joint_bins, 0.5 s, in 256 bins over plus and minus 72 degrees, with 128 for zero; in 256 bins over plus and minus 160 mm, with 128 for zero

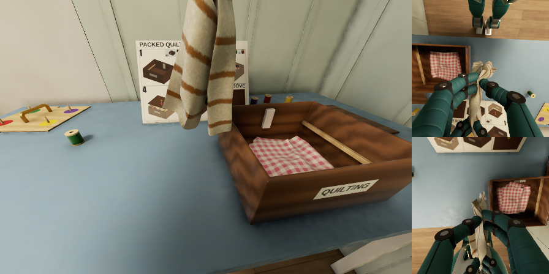R joints 113 44 -78 85 -69 95 -23, 461 -53 322, 0 -1 -100, 0 -100 1, 0, tips 0 -6 144, 12 9 146, -12 11 146. L joints 154 29 -121 97 -27 62 151, 353 -45 322, 1 1 -100, 0 100 1, 0, tips 0 6 144, 12 -10 146, -12 -11 146. Torso joints 484. Base. Head -9 34. Camera 195 -13 258, 82 -12 -57, -15 -99 0

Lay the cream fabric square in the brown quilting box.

128 128 128 128 128 128 128 0 128 128 128 128 128 128 128 128 128 128 129 128 129 128 128 128 0 128 128 128 128 128 128 128 128 128 128 134 65 128 128 128
